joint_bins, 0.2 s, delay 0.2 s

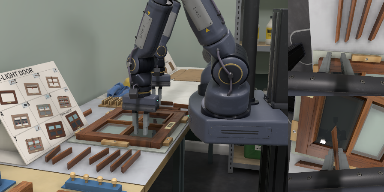R joints -9 28 -13 135 -36 20 112, 313 -202 77, 0 4 -100, 99 17 1, 11. L joints -3 30 -1 131 -46 27 -59, 335 191 79, 0 0 -100, 98 -22 0, 22. Torso joints 570. Base. Camera 200 1331 460, 11 -97 -22, -99 -11 -1

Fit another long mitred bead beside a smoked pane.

115 142 129 115 138 129 154 0 148 132 127 118 130 126 105 51 128 128 128 128
